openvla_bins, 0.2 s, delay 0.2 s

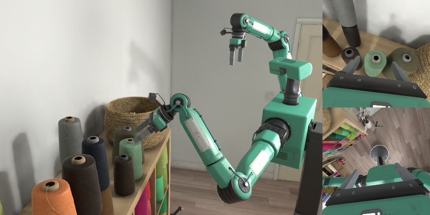R 398 -247 1583, 0 94 33, 55 -28 79, 110. L -92 103 1168, -79 58 20, 0 -32 95, 95. Camera 2036, 0 -94 -33

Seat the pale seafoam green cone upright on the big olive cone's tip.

128 128 128 128 128 128 255 117 145 133 128 123 126 220
